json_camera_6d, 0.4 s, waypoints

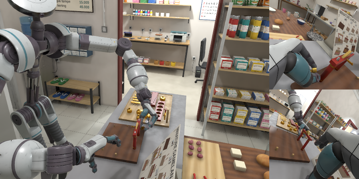R -130 292 865, 30 66 69, 60 -69 41, 119, tips 21 -14 152, 30 130 154, 6 130 154. L 56 233 1202, -46 79 -40, -85 -25 47, 6, tips 22 -38 153, 24 -74 155, 9 -54 81. Base. Camera 1620, 4 -91 -41
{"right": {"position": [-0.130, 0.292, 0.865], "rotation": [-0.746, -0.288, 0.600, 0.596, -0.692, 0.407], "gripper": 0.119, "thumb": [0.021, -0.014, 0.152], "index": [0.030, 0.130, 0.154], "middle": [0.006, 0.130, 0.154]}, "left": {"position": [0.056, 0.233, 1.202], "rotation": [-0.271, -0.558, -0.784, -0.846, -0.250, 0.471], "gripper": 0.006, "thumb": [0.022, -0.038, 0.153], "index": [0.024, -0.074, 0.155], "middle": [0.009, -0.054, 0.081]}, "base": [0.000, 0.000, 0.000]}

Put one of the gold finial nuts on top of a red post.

{"right": {"position": [-0.130, 0.292, 0.866], "rotation": [-0.746, -0.289, 0.600, 0.596, -0.692, 0.408], "gripper": 0.119, "thumb": [0.021, -0.014, 0.152], "index": [0.030, 0.130, 0.154], "middle": [0.006, 0.130, 0.155]}, "left": {"position": [0.056, 0.230, 1.200], "rotation": [-0.271, -0.559, -0.784, -0.845, -0.252, 0.472], "gripper": 0.000, "thumb": [0.023, -0.044, 0.152], "index": [0.025, -0.067, 0.153], "middle": [0.009, -0.055, 0.079]}, "base": [0.000, 0.000, 0.000]}
